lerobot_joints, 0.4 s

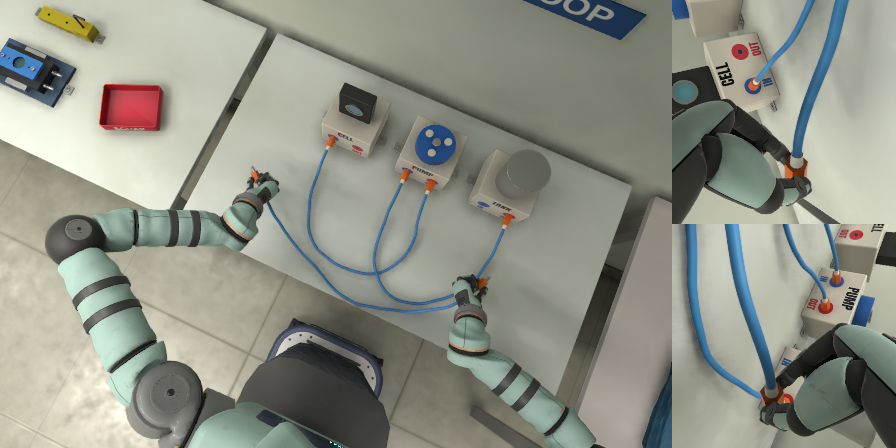R joints 51 63 -71 123 30 -75 38, 487 -221 84, 54 -51 -67, 58 80 -14, 5, tips 9 26 105, 13 50 105, 5 38 53. L joints 66 77 -92 118 26 -65 54, 504 344 89, 42 63 -65, -75 65 15, 5, tips 13 -27 104, 13 -51 105, 6 -38 53. Torso joints 272. Base. Camera 287 47 1214, 17 7 -98, 41 -91 0
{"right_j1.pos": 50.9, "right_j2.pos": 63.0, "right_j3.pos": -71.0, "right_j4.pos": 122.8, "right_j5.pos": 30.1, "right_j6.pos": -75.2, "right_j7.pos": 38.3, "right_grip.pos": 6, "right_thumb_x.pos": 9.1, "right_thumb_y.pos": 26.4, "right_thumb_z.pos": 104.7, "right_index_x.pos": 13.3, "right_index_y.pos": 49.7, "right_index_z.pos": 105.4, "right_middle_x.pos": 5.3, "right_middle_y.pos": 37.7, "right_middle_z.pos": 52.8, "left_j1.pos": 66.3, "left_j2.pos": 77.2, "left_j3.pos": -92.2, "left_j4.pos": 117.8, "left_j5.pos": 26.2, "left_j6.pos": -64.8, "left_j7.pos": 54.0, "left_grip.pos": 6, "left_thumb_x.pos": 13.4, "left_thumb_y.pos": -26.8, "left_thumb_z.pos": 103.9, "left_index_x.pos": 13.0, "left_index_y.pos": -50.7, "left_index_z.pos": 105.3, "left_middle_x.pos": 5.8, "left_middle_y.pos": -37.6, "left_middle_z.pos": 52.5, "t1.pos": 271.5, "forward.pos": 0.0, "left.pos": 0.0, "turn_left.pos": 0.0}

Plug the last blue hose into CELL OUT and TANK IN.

{"right_j1.pos": 56.3, "right_j2.pos": 63.5, "right_j3.pos": -74.2, "right_j4.pos": 115.4, "right_j5.pos": 28.9, "right_j6.pos": -55.3, "right_j7.pos": 23.3, "right_grip.pos": 0, "right_thumb_x.pos": 8.0, "right_thumb_y.pos": 41.6, "right_thumb_z.pos": 99.5, "right_index_x.pos": 15.8, "right_index_y.pos": 34.6, "right_index_z.pos": 99.7, "right_middle_x.pos": 5.3, "right_middle_y.pos": 37.7, "right_middle_z.pos": 52.6, "left_j1.pos": 70.9, "left_j2.pos": 72.3, "left_j3.pos": -94.7, "left_j4.pos": 113.3, "left_j5.pos": 20.5, "left_j6.pos": -48.7, "left_j7.pos": 41.3, "left_grip.pos": 0, "left_thumb_x.pos": 14.6, "left_thumb_y.pos": -42.2, "left_thumb_z.pos": 98.9, "left_index_x.pos": 15.3, "left_index_y.pos": -34.8, "left_index_z.pos": 99.5, "left_middle_x.pos": 5.8, "left_middle_y.pos": -37.6, "left_middle_z.pos": 52.4, "t1.pos": 270.7, "forward.pos": 0.2, "left.pos": 0.0, "turn_left.pos": 0.0}
